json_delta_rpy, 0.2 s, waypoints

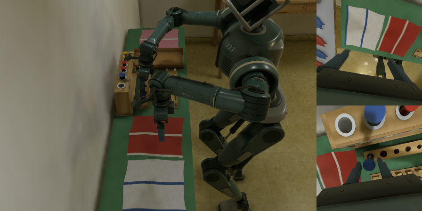R 509 -54 148, 21 1 -98, 1 -100 -1, 45. L 394 367 301, 0 0 -100, 0 -100 0, 110. Base. Camera 346 1184 1195, 5 -72 -69, -100 -3 -4

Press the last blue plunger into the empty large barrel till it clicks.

{"right": {"position": {"x": 0.1, "y": 0.0, "z": -0.1}, "grip": 0.34}}
